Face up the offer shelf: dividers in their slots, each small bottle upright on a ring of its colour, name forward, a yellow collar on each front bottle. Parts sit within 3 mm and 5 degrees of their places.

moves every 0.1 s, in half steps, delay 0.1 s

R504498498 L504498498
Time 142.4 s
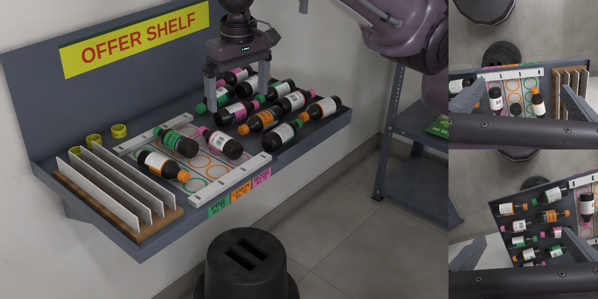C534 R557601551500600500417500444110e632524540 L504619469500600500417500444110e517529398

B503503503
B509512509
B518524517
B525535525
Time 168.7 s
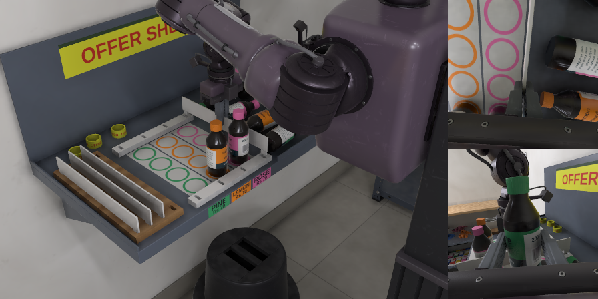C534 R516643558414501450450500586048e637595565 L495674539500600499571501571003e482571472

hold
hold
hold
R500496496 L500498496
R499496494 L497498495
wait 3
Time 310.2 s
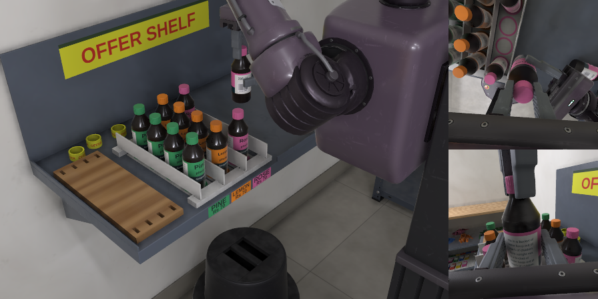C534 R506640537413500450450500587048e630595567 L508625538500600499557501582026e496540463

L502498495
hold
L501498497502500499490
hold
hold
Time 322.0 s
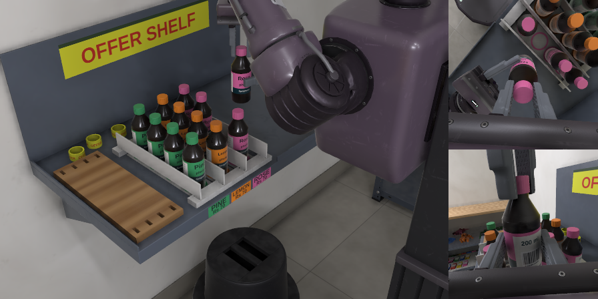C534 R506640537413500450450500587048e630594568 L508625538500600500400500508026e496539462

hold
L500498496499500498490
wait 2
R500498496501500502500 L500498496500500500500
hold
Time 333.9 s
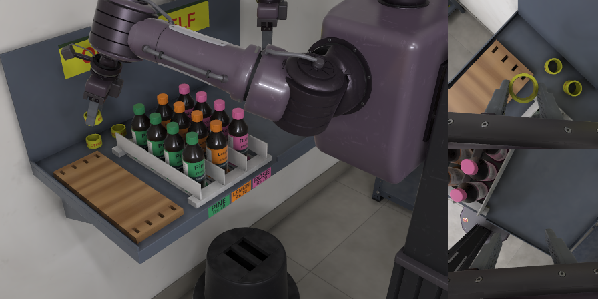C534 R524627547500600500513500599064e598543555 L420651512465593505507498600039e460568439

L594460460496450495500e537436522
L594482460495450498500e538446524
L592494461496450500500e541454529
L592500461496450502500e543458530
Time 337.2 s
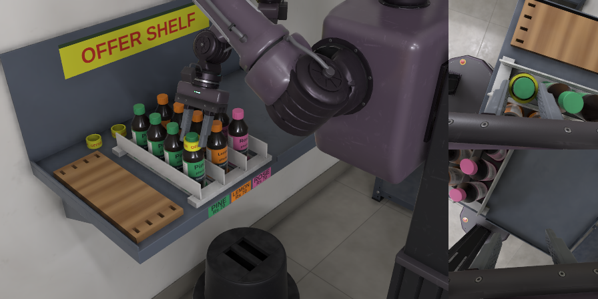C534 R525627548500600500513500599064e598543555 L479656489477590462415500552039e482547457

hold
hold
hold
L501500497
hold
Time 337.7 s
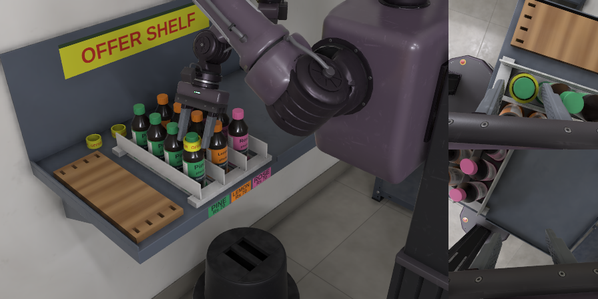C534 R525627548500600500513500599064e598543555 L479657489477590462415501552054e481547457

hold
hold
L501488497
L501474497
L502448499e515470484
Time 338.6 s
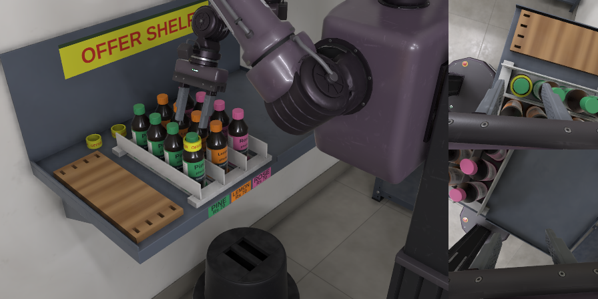C534 R525627548500600500513500599064e598543555 L478641489476591465419501558054e487537450

L431482546508570489500e493490477
L416494556507574492500e466516479
L412498557505576497500e448534480
L414500557504578500500e443544478
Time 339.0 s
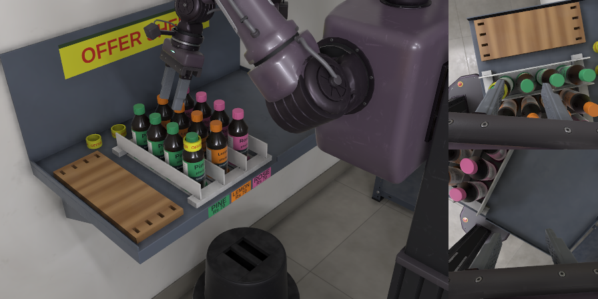C534 R525627548500600500513500599064e598543555 L464635499470594484456502590054e484534443

L414502557504578505500e438554476
L414520557504578509500e435568480
L414540557504574513500e436580486
L414564557502562514500e445590500
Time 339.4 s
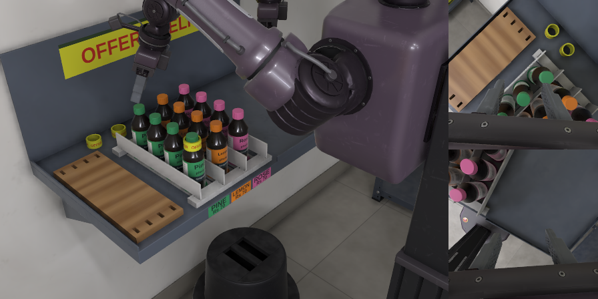C534 R525627547500600500513500599064e598543555 L445637512465593506515499599054e471545438

L416584556502548513500e459592517
L417592553502528508500e471602536
L418592550502510504500e488598554
L420592547
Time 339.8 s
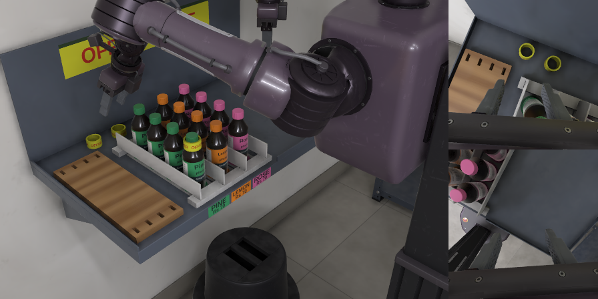C534 R524627547500600500513500599064e598543555 L425654525462590520549501587054e462565441

L430584544
L455558530
L479530517503500501500
L494510505
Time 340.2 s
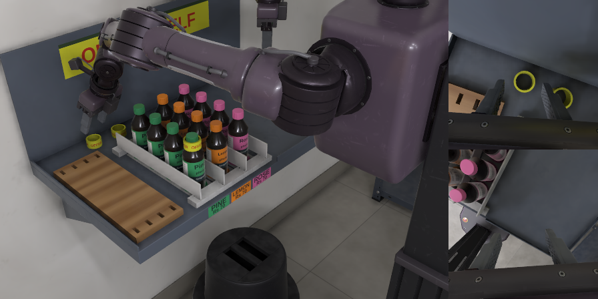C534 R524627548500600500513500599064e598543555 L410671534462590521550501587054e465581455

hold
L503500496
hold
hold
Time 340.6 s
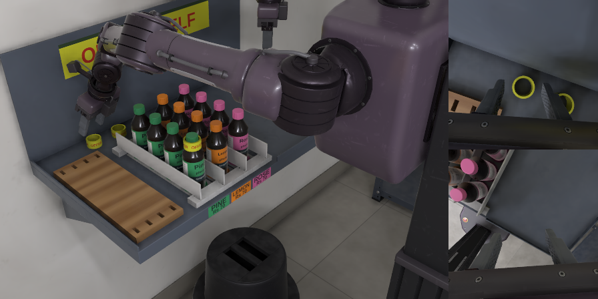C534 R525627547500600500513500599064e598543555 L408673535462590521550500587054e466583456

hold
hold
L505498497
hold
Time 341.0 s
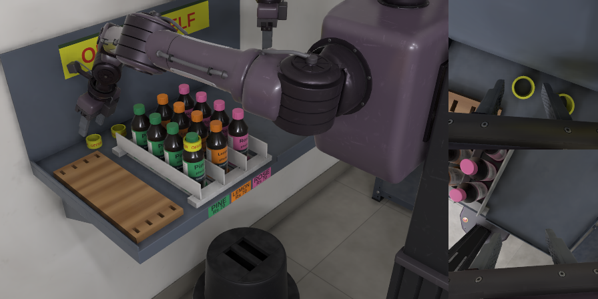C534 R524627548500600500513500599064e598543555 L408673535462590521550500587054e466583456

hold
hold
L502504499
L502514499
L501530497
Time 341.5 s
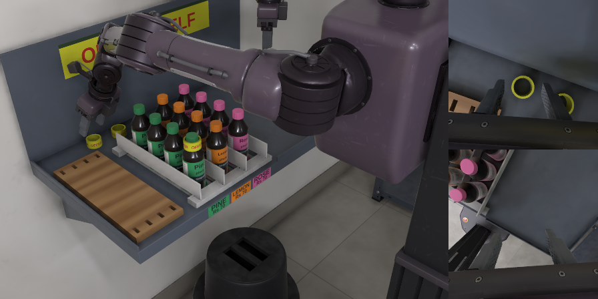C534 R524627547500600500513500599064e598543555 L409673535462590522550500587054e466584456

L501542497
L504540498
L504530498
L503516496e507526510
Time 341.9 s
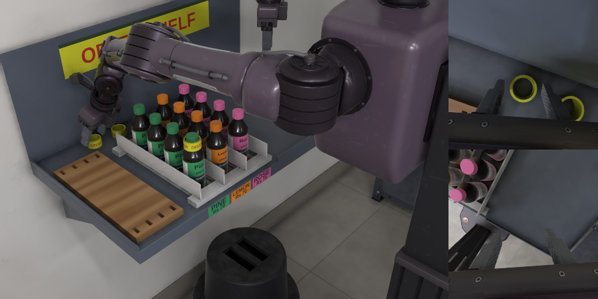C534 R524627548500600500513500599064e598543555 L408682535462590521550500587054e467589458

Le505516506
hold
hold
hold
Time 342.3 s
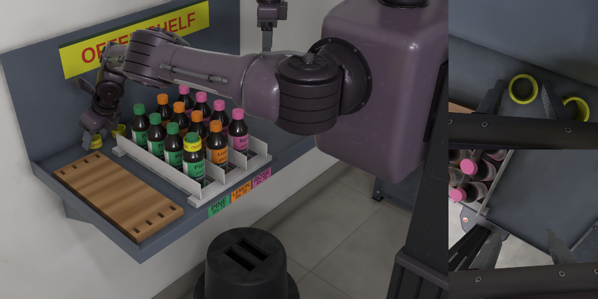C534 R524627547500600500513500599064e598543555 L408684535462590522550500587054e467591458

L503498496500500500481
hold
L503500496
hold
hold
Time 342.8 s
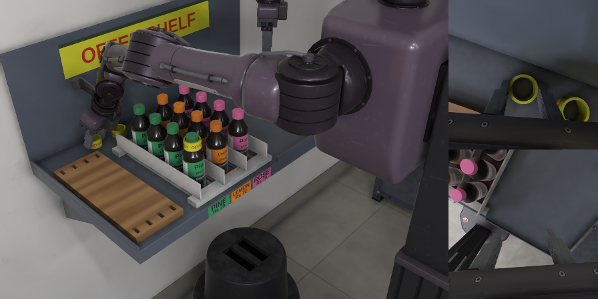C534 R524627548500600500513500599064e598543555 L408684535462590522550500587039e467591458

L503498496500500500492
hold
hold
L503498496500500500504
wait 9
L502498495
hold
hold
hold
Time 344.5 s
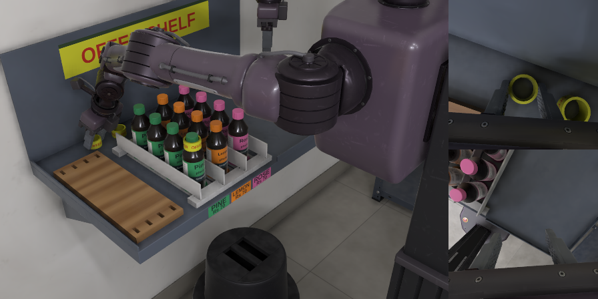C534 R524627548500600500513500599064e598543555 L408684535462590521550500587039e467591458

L504488498
L504476498
L503450496
L508424494500498500500
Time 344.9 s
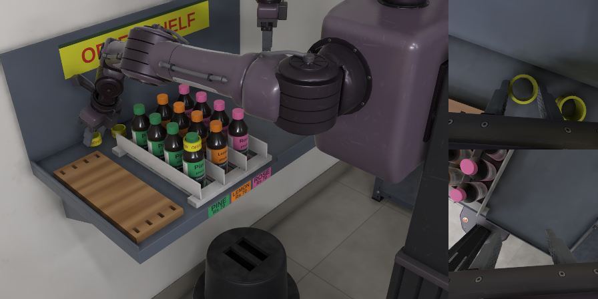C534 R524627548500600500513500599064e598543555 L409681535462590521550500587039e466590458

L529410486500496500500
L553408477500496500500
L576406468500494500500
L592406461499494498500
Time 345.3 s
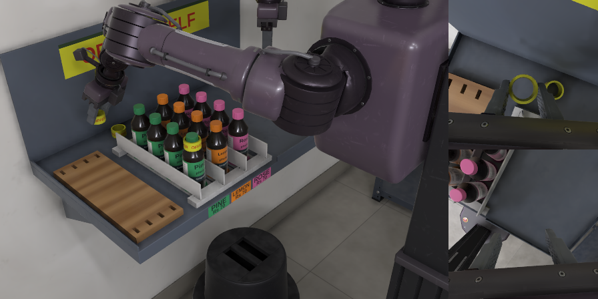C534 R524627548500600500513500599064e598543555 L416661532461590521548500588039e463577450

L598412460497494499500
L598422460497494499500
L598448460499494498500e506462480
L598474460499494498500e513458490
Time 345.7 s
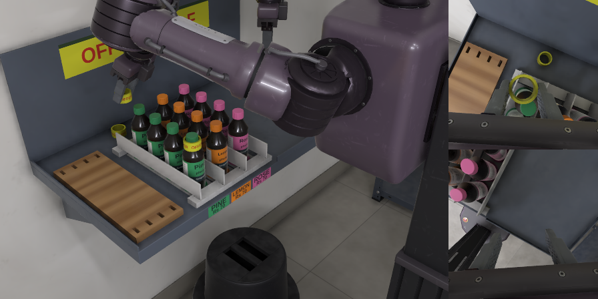C534 R525627547500600500513500599064e598543555 L438643523460590519544500590039e461565439

L600490459499494498500e520454499
L600498459499494498500e523456507
L600502459499494498500e531452514
L598502460499494498500e540446519
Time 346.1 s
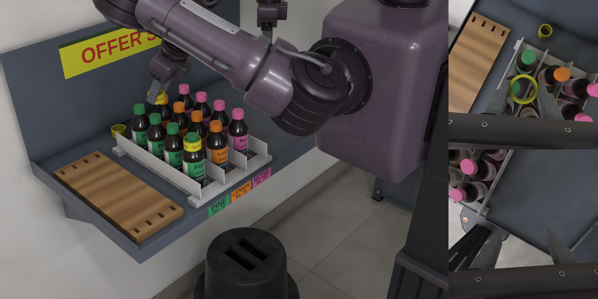C534 R524627548500600500513500599064e598543555 L459641514460590517540500592039e465555436

L598500460497494499500e540456523
L598502460497494499500e542460527
L595508462500494500500e541466531
L585516464500494500500e545468534
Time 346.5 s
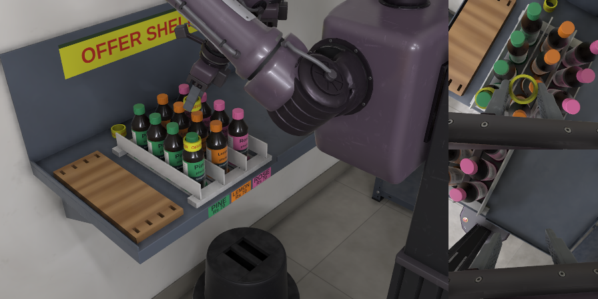C534 R525627548500600500513500599064e598543555 L480641506459590515536501593039e474544440

L560522473499496498500e535482532
L532522485
L514516493
hold
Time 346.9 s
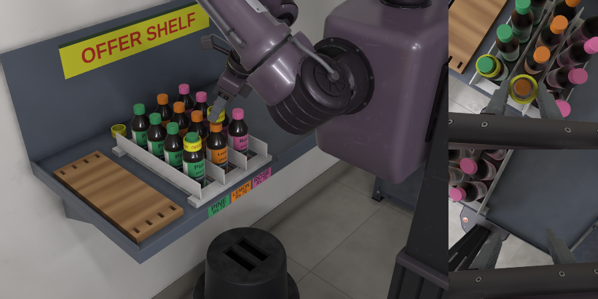C534 R525627548500600500513500599064e598543555 L492646501459590514533501594039e481539447

L499498498
hold
hold
hold
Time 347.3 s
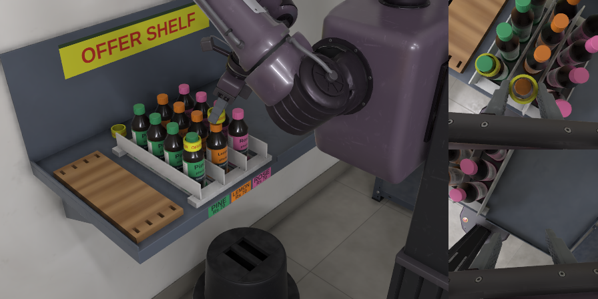C534 R524627548500600500513500599064e598543555 L492646501459590514533500594039e481540447

hold
L498500501
hold
hold
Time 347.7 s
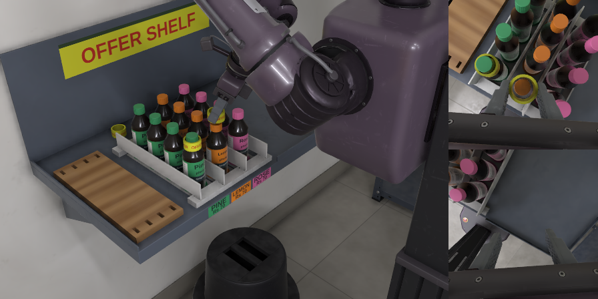C534 R525627548500600500513500599064e598543555 L491646502459590514533501594039e481540447

hold
L503502496
L501508497500498500500
L500518496
L501524497
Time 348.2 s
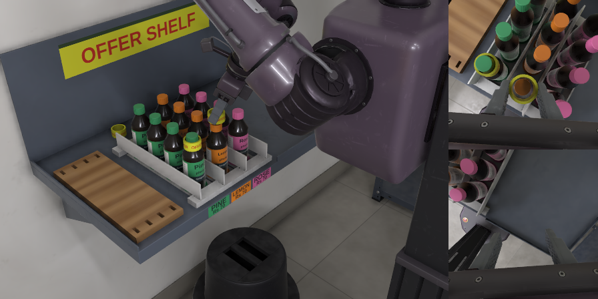C534 R525627548500600500513500599064e598543555 L492647502459590514533501594039e481540448

L501528497
L501530497
L503526496
L502518499
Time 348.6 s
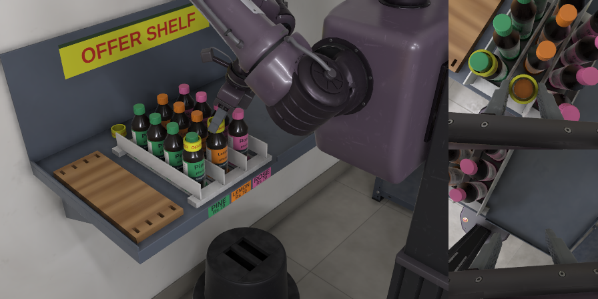C534 R525627548500600500513500599064e598543555 L491653502459590513533501595039e480544452

L501510497
L501504497500500500515
hold
L501500497
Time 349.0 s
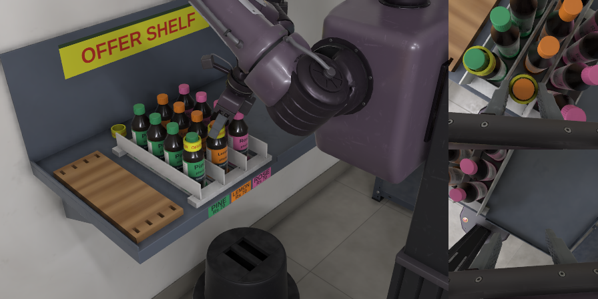C534 R525627548500600500513500599064e598543555 L491656502459590513533501595039e480546454

hold
hold
L501500497
hold
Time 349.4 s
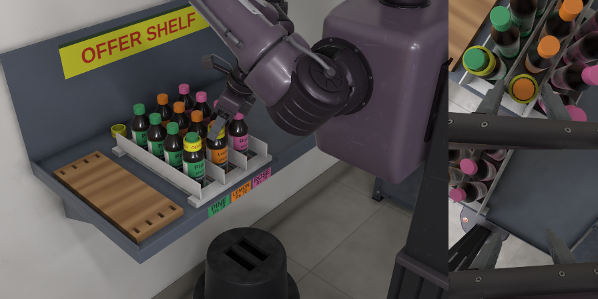C534 R525627548500600500513500599064e598543555 L492657502459590513533501595054e480546454

hold
hold
L501488497
L501474497
L501448497501502502500e506472471
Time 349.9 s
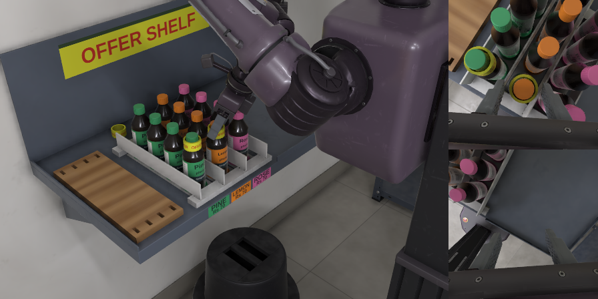C534 R525627548500600500513500599064e598543555 L491655502459590513533501595054e480545453

L502430499500504500500e506462457
L502440499500506500500
L496460502500508500500
L475482517500512500500
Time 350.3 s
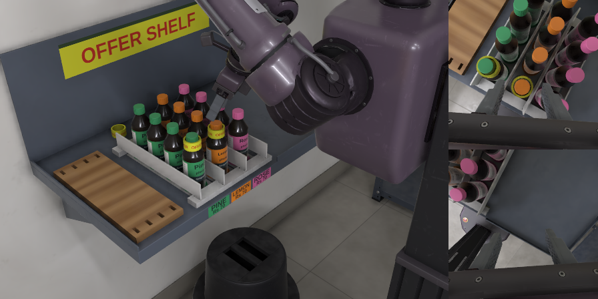C534 R525627547500600500513500599064e598543555 L492643502460590515536501593054e481539445

L451494532501512497500
L430500544499512498500
L417500553500514500500e482516495
L410498558501514502500e487516500
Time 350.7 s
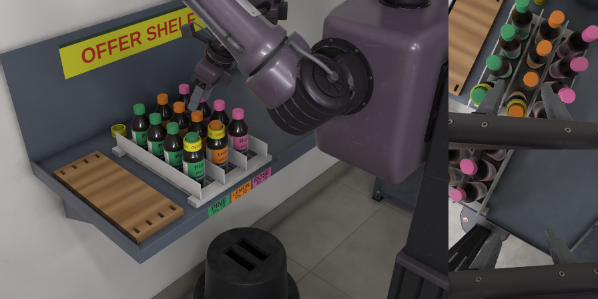C534 R524627548500600500513500599064e598543555 L479641510462591518545501589054e477540441

L410498558503512501500e486520507
L412498557502512499500e484526512
L411498560501512502500e476540516
L411502560501512502500e476548525
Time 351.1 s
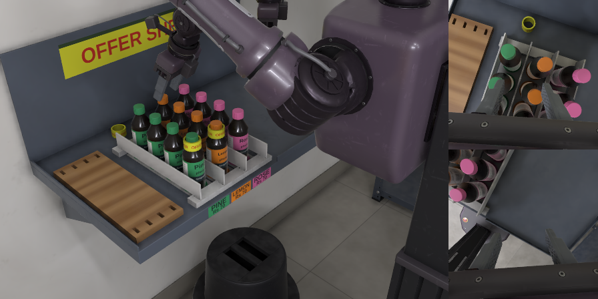C534 R525627548500600500513500599064e598543555 L459641524464591522553501585054e474544442

L410512558503512501500e478554528
L411536560503514501500e479568539
L412562557501514502500e484584550
L416580556501512502500e492596557
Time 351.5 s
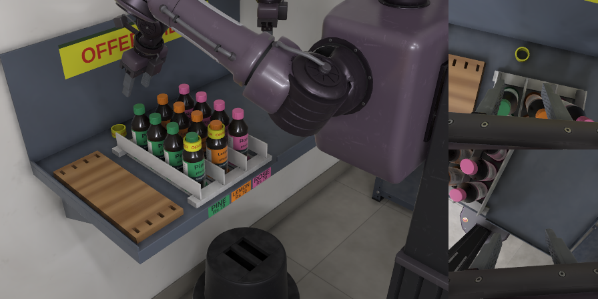C534 R524627548500600500513500599064e598543555 L438647537466591526561500579054e469556448

L425588551503512501500e501598557
L449590538503512501500e507588548
L476580520503512501500e506574531
L494556507503508501500e502554514
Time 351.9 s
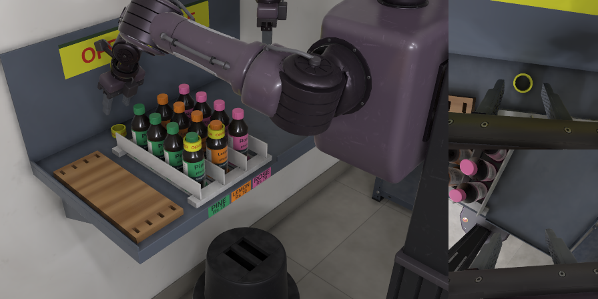C534 R524627548500600500513500599064e598543555 L423667547469591529568501573054e468575458

L503528501503504501500e501534506
L504510498
hold
hold
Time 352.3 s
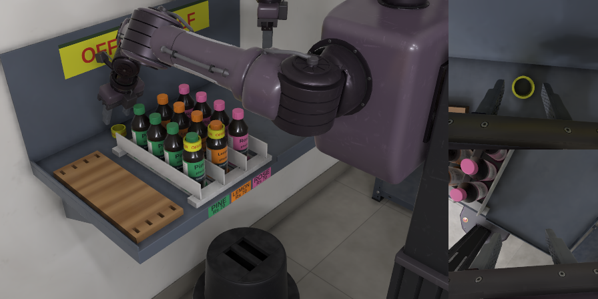C534 R525627547500600500513500599064e599543555 L423673547469590531571500571054e468582459

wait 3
L503498496
hold
L503498496
hold
hold
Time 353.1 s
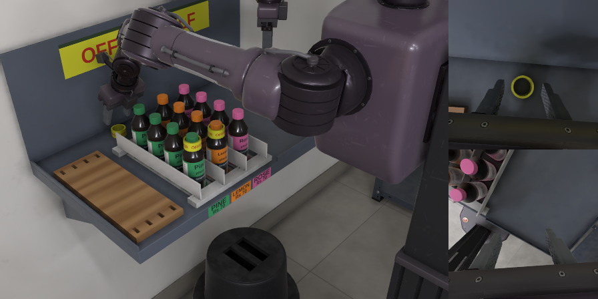C534 R524627548500600500513500599064e598543555 L423673547469590531571500571054e468582459

L501504497
L501514497
L501530497
L501542497
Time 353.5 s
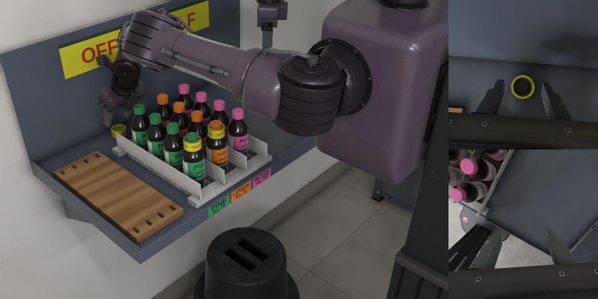C534 R524627548500600500513500599064e598543555 L423675548469590531571500571054e468583460

L501542497
L501530497
L503514496
L505504496
